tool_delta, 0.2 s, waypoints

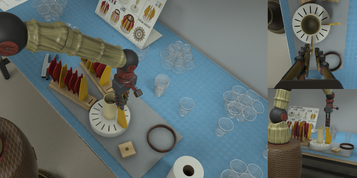R 43 1017 649, 0 100 0, 73 1 68, 14. Base. Camera 2096, 8 81 58, 100 -9 0

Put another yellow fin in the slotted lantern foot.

R541494479500500526500
